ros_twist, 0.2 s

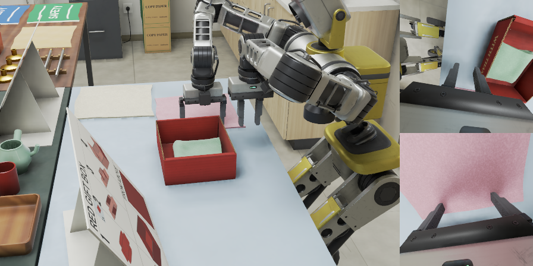R 367 -87 17, 0 -1 -100, -100 1 0, 108. L 271 93 104, 0 0 -100, 100 0 0, 34. Base. Camera 602 1300 739, -14 -87 -48, -99 16 -1

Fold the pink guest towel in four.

right_twist: {linear: {x: -0.010, y: -0.024, z: 0.079}, angular: {x: 0.03, y: 0.02, z: -0.01}}
right_gripper: {position: 0.105}
left_twist: {linear: {x: -0.003, y: -0.070, z: -0.019}, angular: {x: 0.00, y: 0.00, z: 0.00}}
left_gripper: {position: 0.034}
cmd_vel: {linear: {x: 0.000, y: 0.000}, angular: {z: 0.00}}
